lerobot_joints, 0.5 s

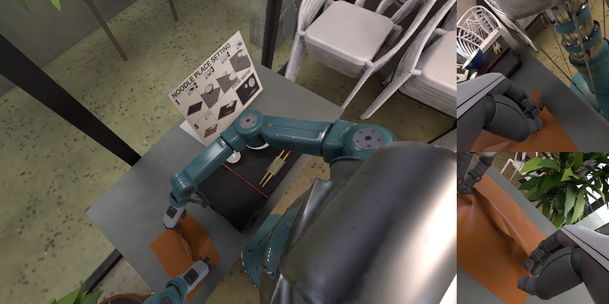R joints 73 7 -93 72 78 -41 -15, 474 93 836, 0 0 -100, 22 98 0, 14, tips 15 33 125, 21 61 125, 4 61 125. L joints 60 63 -89 114 98 -48 -69, 312 203 819, 0 0 -100, 25 97 0, 0, tips 14 -45 122, 21 -58 125, 4 -56 124. Torso joints 326. Base. Camera 222 61 1681, 23 -33 -91, -89 -46 -6
{"right_j1.pos": 72.5, "right_j2.pos": 7.3, "right_j3.pos": -92.8, "right_j4.pos": 71.5, "right_j5.pos": 78.1, "right_j6.pos": -41.0, "right_j7.pos": -14.9, "right_grip.pos": 14, "right_thumb_x.pos": 15.2, "right_thumb_y.pos": 32.6, "right_thumb_z.pos": 124.5, "right_index_x.pos": 20.8, "right_index_y.pos": 61.3, "right_index_z.pos": 125.1, "right_middle_x.pos": 4.1, "right_middle_y.pos": 61.3, "right_middle_z.pos": 124.9, "left_j1.pos": 60.1, "left_j2.pos": 63.4, "left_j3.pos": -89.5, "left_j4.pos": 113.7, "left_j5.pos": 98.2, "left_j6.pos": -48.0, "left_j7.pos": -69.3, "left_grip.pos": 0, "left_thumb_x.pos": 14.3, "left_thumb_y.pos": -45.1, "left_thumb_z.pos": 122.0, "left_index_x.pos": 20.7, "left_index_y.pos": -57.8, "left_index_z.pos": 125.1, "left_middle_x.pos": 4.4, "left_middle_y.pos": -55.9, "left_middle_z.pos": 124.0, "t1.pos": 325.9, "forward.pos": 0.0, "left.pos": 0.0, "turn_left.pos": 0.0}

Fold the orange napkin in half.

{"right_j1.pos": 70.1, "right_j2.pos": 7.7, "right_j3.pos": -93.6, "right_j4.pos": 69.4, "right_j5.pos": 78.7, "right_j6.pos": -38.9, "right_j7.pos": -18.1, "right_grip.pos": 15, "right_thumb_x.pos": 15.4, "right_thumb_y.pos": 33.1, "right_thumb_z.pos": 124.2, "right_index_x.pos": 20.7, "right_index_y.pos": 61.5, "right_index_z.pos": 125.1, "right_middle_x.pos": 4.1, "right_middle_y.pos": 61.4, "right_middle_z.pos": 124.9, "left_j1.pos": 60.1, "left_j2.pos": 63.3, "left_j3.pos": -89.5, "left_j4.pos": 113.6, "left_j5.pos": 98.3, "left_j6.pos": -48.2, "left_j7.pos": -69.3, "left_grip.pos": 0, "left_thumb_x.pos": 17.5, "left_thumb_y.pos": -57.3, "left_thumb_z.pos": 116.8, "left_index_x.pos": 20.1, "left_index_y.pos": -46.1, "left_index_z.pos": 121.1, "left_middle_x.pos": 4.8, "left_middle_y.pos": -52.6, "left_middle_z.pos": 122.0, "t1.pos": 325.7, "forward.pos": -0.1, "left.pos": -0.1, "turn_left.pos": 0.0}
